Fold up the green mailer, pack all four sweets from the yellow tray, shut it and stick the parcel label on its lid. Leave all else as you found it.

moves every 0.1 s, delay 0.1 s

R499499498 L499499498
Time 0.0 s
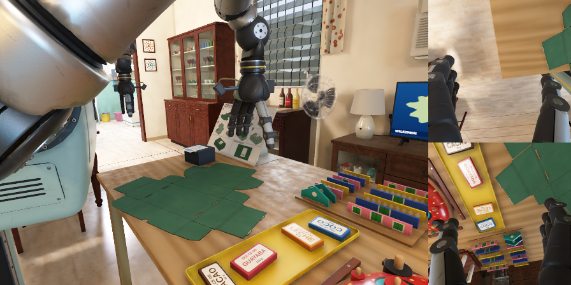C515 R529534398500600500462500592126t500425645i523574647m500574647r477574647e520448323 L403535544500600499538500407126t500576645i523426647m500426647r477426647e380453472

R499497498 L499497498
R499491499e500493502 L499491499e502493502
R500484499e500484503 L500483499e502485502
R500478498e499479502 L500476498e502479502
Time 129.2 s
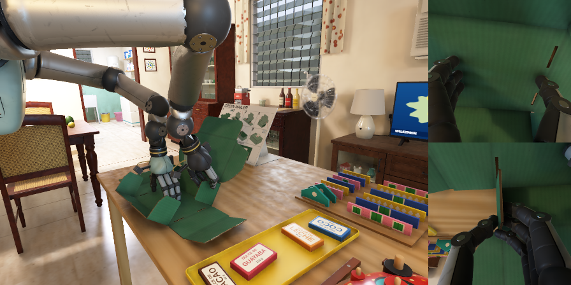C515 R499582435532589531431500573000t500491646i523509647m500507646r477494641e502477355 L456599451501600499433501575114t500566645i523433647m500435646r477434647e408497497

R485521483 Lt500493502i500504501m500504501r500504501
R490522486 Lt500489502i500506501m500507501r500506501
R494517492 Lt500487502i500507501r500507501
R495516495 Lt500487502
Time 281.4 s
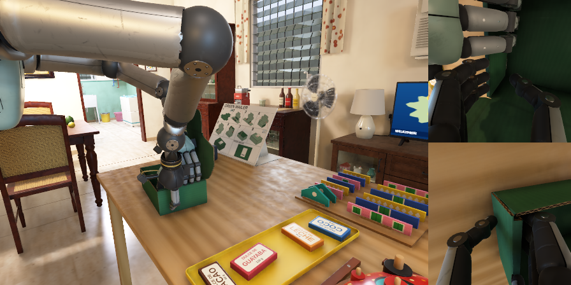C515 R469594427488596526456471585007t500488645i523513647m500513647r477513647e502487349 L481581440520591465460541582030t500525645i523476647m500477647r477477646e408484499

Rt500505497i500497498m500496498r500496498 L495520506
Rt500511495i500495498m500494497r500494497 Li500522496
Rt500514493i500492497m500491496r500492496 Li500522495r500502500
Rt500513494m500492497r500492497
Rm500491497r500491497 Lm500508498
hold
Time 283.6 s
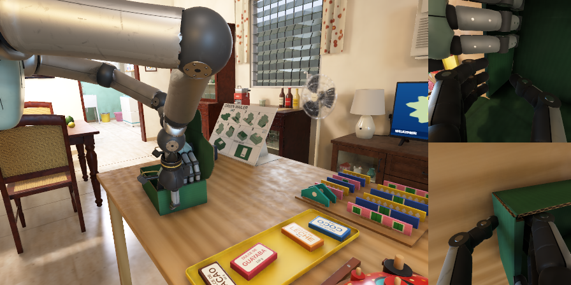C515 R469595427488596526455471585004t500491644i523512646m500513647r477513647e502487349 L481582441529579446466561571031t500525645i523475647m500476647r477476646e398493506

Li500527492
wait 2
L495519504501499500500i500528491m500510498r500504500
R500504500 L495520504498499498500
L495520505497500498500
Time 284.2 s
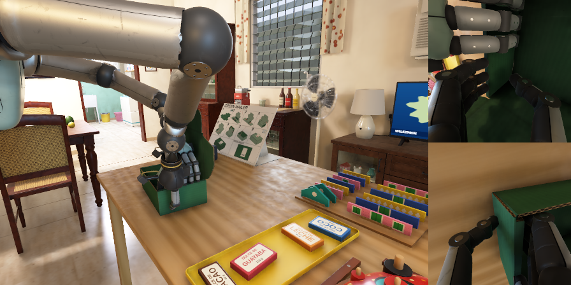C515 R469595427488596526455471585004t500491644i523512646m500513647r477513647e502487349 L481583441531576443467564569031t500525645i523475647m500476647r477476647e395495507

Rt500510495i500492497r500491496 L495520505496500498500i500528491m500510498r500504499
R500504500 L495519504496500497500e493513501
L495519504496499497500i500528490
R500504500 L495519504496500498500
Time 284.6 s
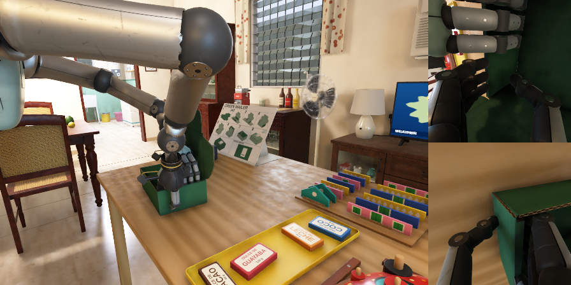C515 R469595427488596526455471585004t500491643i523512646m500513647r477513647e502488349 L481583441535567435472574561031t500525645i523475647m500476647r477476647e391499509

L496518504496500498500m500511497
R500504500 Li500529489
L495516504502499501500r500505499
hold
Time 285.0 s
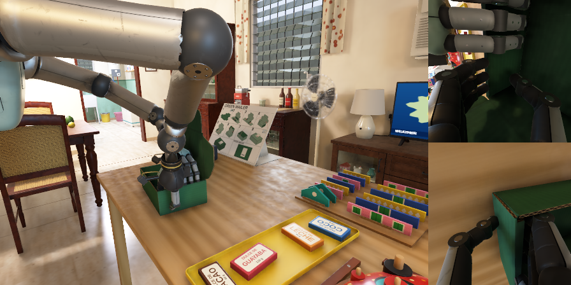C515 R469595427488596526455472585004t500491643i523513646m500513647r477513647e502488349 L482584441538560429475580555031t500525645i523475647m500476647r477476647e389503509

Rt500509497m500490496r500490496 Li500529489
Lm500512497
hold
Rt500507498i500494498m500493497r500493497 Li500530488
R500503500t500502499i500498499m500497499r500497499
R500501500t500499500i500501500m500501500r500501500 Lr500505499
R500500500499500500500 L496514504
R500499501t500499500i500501500m500501500r500501500 L496512503i500530488m500512497
R500498501499500499500t500499500 L496509502504500502500r500505499
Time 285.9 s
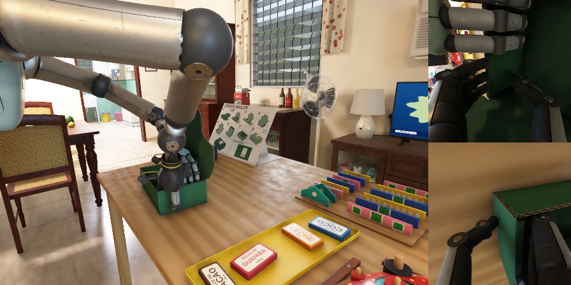C515 R469595427488596525455472585007t500489643i523514647m500515647r477515647e502487349 L482584440538560429475580554030t500525645i523476647m500477646r477477646e389503509

R500498501498500499500t500497500i500503500m500503500r500503500 L496505502505500502500i500530488m500512497
R499497501498500499500t500491500i500507499m500506499r500507499 L497500502507500503500
R499497501498500499500t500487501i500510499m500509499r500510499 L496496502508500504500i500527488m500509498
R499497501t500487501i500510499m500509499r500509499 L496493503509500504500i500523490m500505499r500499501
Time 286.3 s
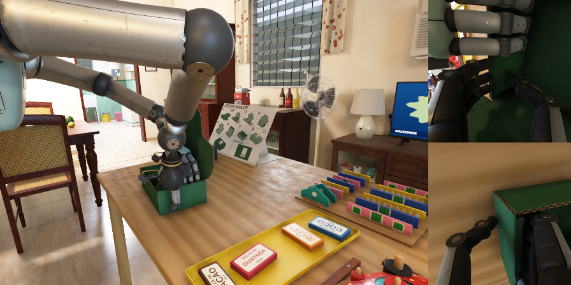C515 R470594427489597523455475586016t500485644i523519647m500519647r477520647e502486351 L482582440536564433473576558022t500525645i523484645m500484645r477481646e391499509

R499497500i500508500m500507499r500507499 L496490503510500504500i500518491m500500501r500497501
L497493502507500503500i500511494m500493502r500496501
Ri500501500m500500499r500498499 L497497501i500506496m500491502
Ri500498500m500498499r500495499 Li500500499m500491502
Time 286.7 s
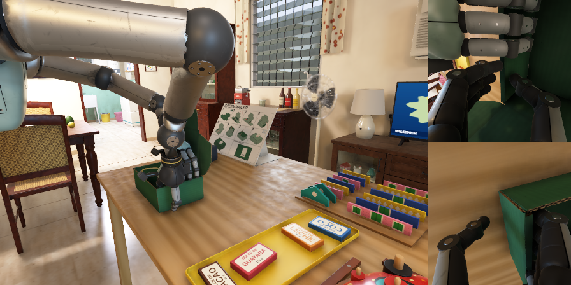C515 R469593428489597522455476586037t500475645i523528646m500530647r477532647e502486352 L481579441533572440469569566022t500525645i523496640m500484645r477478647e392494510

Ri500497500m500496499r500494499 Li500500499
Rm500495499r500493499 Li500497501
Rm500495500r500492499 Li500494502m500499500
Li500488505
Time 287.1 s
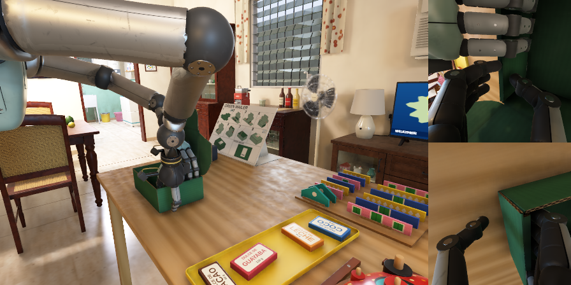C515 R470593427489597522455476586035t500474645i523526646m500526646r477528646e502486352 L481579441533573440469569566029t500525645i523493641m500477647r477477647e392494510

Rm500499501r500496500 Li500486505
Li500488504
hold
R499498499t500498500i500501500m500502500r500501500 L499498500t500501500m500499500r500499500
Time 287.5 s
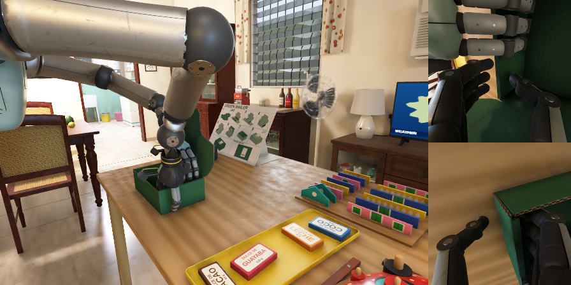C515 R470593427489597522455476586033t500474645i523525646m500525647r477524646e502486352 L481579441533573440469569566029t500525645i523479646m500477647r477477647e392494510

R499488499t500494500i500505500m500505500r500506501 L493489505t500502500i500497500m500498500r500498500
R499476498t500491500i500508500m500509500r500511501e502484498 L484478513e484484512
R499462494t500489500i500511500m500511500r500513500e504475492 L472471520i500498500e472479518
R499453489t500488500i500512500m500512500r500513500e504471485 L462470524m500499500r500499500e460480521
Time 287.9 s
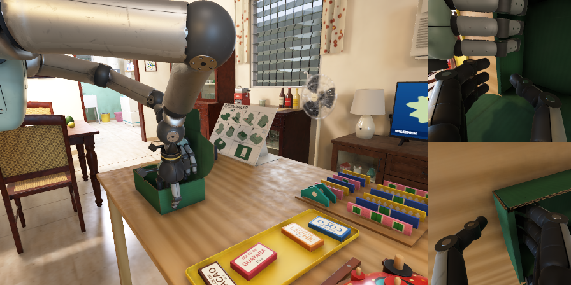C515 R470586426489597522455476586044t500468645i523531646m500531647r477531647e503479349 L476573445533573440469568566032t500526645i523476647m500476647r477476647e385488515

R503455479499500499500t500487500i500512500m500512500r500512500 L455473527e454482520
R508463469498500499500t500489500i500509500m500509500r500509500 L452476529501500502500e451481516
R513477457497500499500t500493500 L453483533506498505500e458480512
R516490449495499498500i500503500m500503500 L456491536510497508500e467480508
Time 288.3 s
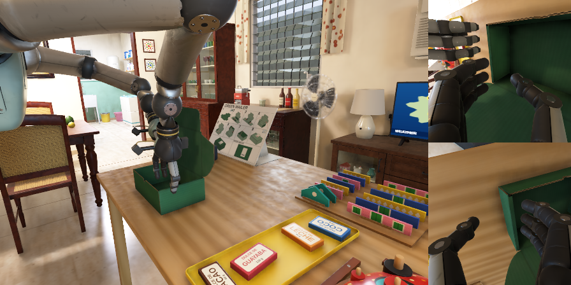C515 R472568416491597521455477586069t500456645i523543646m500543647r477544647e503469334 L457562458533574442468567567033t500526645i523475647m500475647r477475647e364480523

R519496445495499498500 L458495540514497510500e474479504
R519497445495499498500 L459498542516497511500e480480502
R518497444495499498500 L458499543517496512500e483481501
R517497445494499498500 L458499543516495512500e486484499
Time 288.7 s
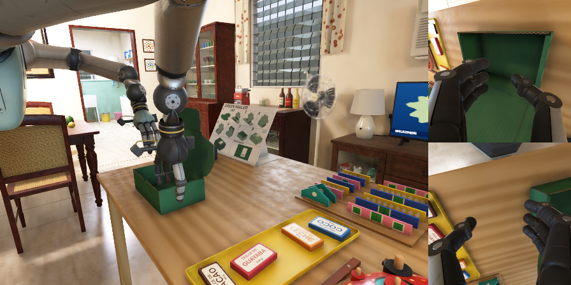C515 R480567392494599514453485587073t500454645i523545646m500545647r477545647e498468312 L439561476524589461456546577034t500526645i523475647m500475647r477475647e352471524

R518496446494499497500 L460499542516496511500
R518497446495499497500 L462500540516496511500
R517497448495499497500 L466500535514496510500
R516497449495499498500 L472500529512497509500
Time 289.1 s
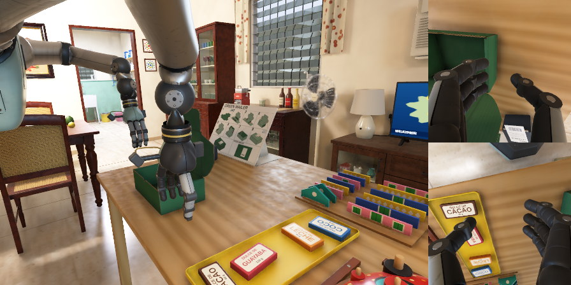C515 R488565368497600507451493587073t500454645i523545646m500545647r477545647e487471292 L422561495512598483445521581034t500526645i523475647m500475647r477475647e345467524

R515497454495499498500 L482500518
R513497462496499498500 L493499506503500502500
R508498478
R502499493498500499500 L500500500
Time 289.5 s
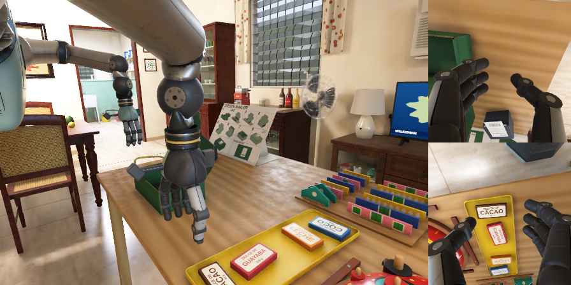C515 R494564349499600501450499587073t500454645i523545646m500545647r477545647e478475280 L416561501506599492443510582034t500526645i523475647m500475647r477475647e344467524

hold
hold
R499499500
hold
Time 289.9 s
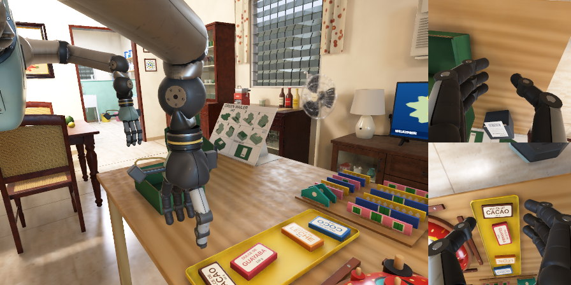C515 R494564349500600499450500587073t500454645i523545646m500545647r477545647e479474281 L416561502506600492443510582034t500526645i523475647m500475647r477475647e345467524

R499499498
R498498498 L499499499
hold
R499499500
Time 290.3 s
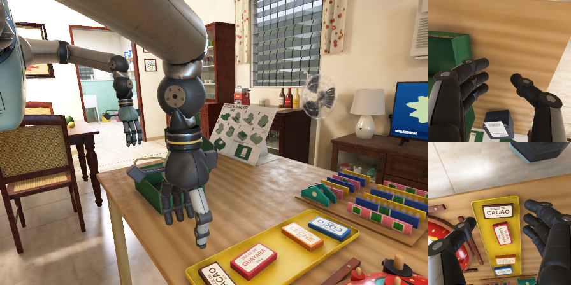C515 R494564348500600500450500587073t500454645i523545646m500545647r477545647e478474281 L416561501506600492443510582034t500526645i523475647m500475647r477475647e344467524

hold
hold
B500498503
B499490515
B498477533
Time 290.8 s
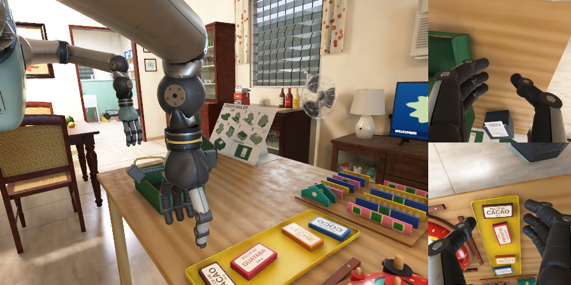C515 R494564349500600499449500586073t500454645i523545646m500545647r477545647e481474281 L415561501506600492443510581034t500526645i523475647m500475647r477475647e343466522

B497466548
B497460556
B497460557
B497465549
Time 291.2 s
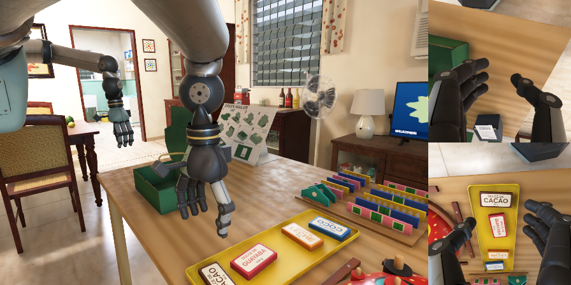C515 R505564355500600499437500578073t500454645i523545646m500545647r477545647e504474287 L405561494507600493431510572034t500526645i523475647m500475647r477475647e329466503

B498477532
B500490515
hold
hold
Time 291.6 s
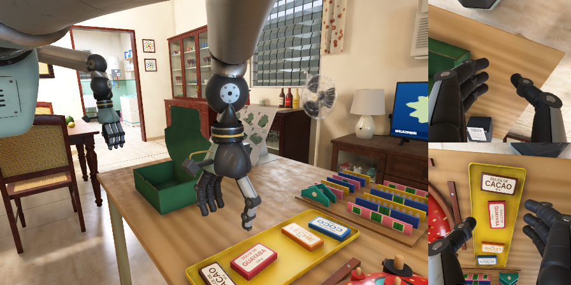C515 R512564359500600499431500572073t500454645i523545646m500545647r477545647e513474291 L401561489507600494426509566034t500526645i523475647m500475647r477475647e325467495

hold
hold
hold
hold
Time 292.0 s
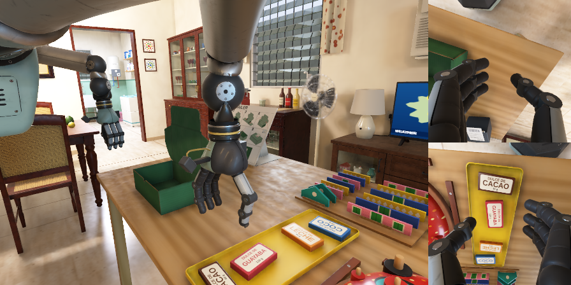C515 R511564360500600499431500572073t500454645i523545646m500545647r477545647e512474290 L400561490508600494426510566034t500526645i523475647m500475647r477475647e325467496

hold
hold
hold
R520506511500502500500t500501500i500499500m500499500r500499500
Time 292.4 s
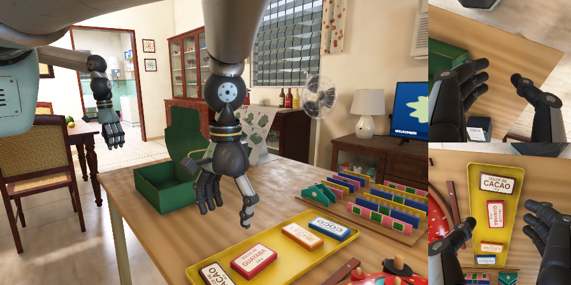C515 R511564360500600499431500572073t500454645i523545646m500545647r477545647e512474290 L400561490508600494426510566034t500526645i523475647m500475647r477475647e325467495

R539514521501504500500
R538522520501504500500
R527527514
R513529507500501499500
